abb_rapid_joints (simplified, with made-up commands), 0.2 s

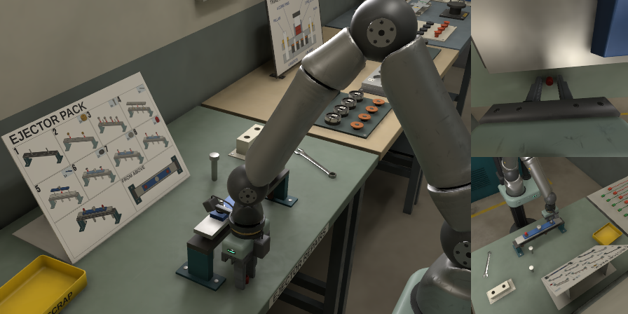R joints 3 28 18 127 -18 28 30, 429 91 13, 0 0 -100, 0 -100 0, 30. Torso joints 517. Camera 11 841 795, 44 -74 -50, -86 -52 1
MoveAbsJ [2.9,27.7,18.5,126.6,-18.1,28.1,29.6], v10, fine, tool0;
g_MoveTo 30.0;
Set_torso [516.6];

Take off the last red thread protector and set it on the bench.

MoveAbsJ [4.3,25.4,19.9,126.3,-16.5,30.7,28.1], v50, fine, tool0;
